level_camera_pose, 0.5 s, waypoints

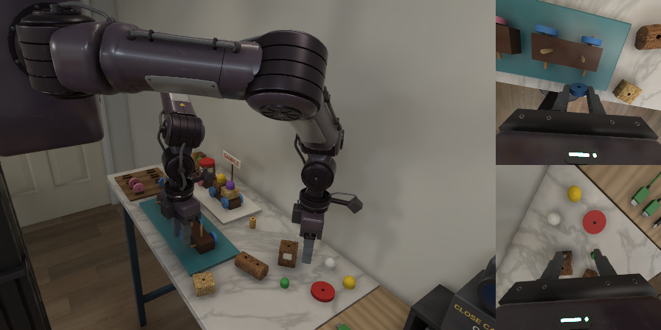R 165 517 625, 0 100 0, -21 0 -98, 57. L -146 534 679, 0 100 0, 66 0 -75, 31. Base. Camera 604, 2 43 90, 100 -4 0
R541629406500600500479500402057 L463633420500600500566500425031 B500500500

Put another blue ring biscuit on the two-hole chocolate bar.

L464639418500600500557500418030
